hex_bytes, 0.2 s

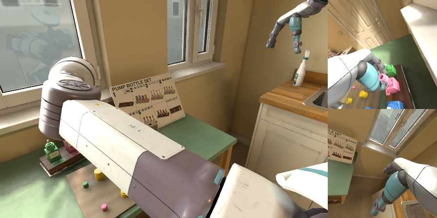R 499 135 814, 0 100 0, -24 0 97, 119, tips 21 -14 152, 30 130 154, 6 130 155. L -438 430 682, -4 100 -4, 44 6 89, 24, tips 21 -31 153, 34 -75 155, 9 -76 154. Base. Camera 1455, -1 46 89, 100 2 0

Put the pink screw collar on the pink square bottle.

8008008008008008000008008008008008008008008008007FD7FF883800800800ECD800800800800800800800800800800800800
